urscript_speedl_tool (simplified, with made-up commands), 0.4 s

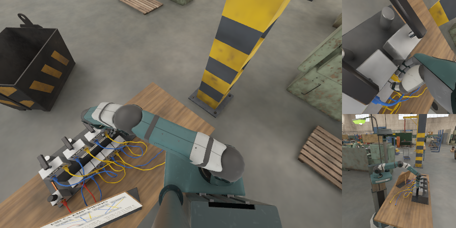R -413 809 254, -30 82 -49, 60 56 57, 25, tips 15 27 124, 21 67 126, 4 67 125. Base. Head 3 63. Camera 1811, 0 89 45, 100 0 0

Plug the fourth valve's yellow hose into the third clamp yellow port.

speedl(in_tool([-0.005, 0.005, 0.007, 0.14, 0.36, -0.07]), a=5)
rq_move(189)
set_thumb([0.000, 0.000, 0.000])
set_index([0.000, 0.000, 0.000])
set_middle([0.000, 0.000, 0.000])
set_base([0.000, 0.000, 0.000])
set_head([0.00, 0.00])
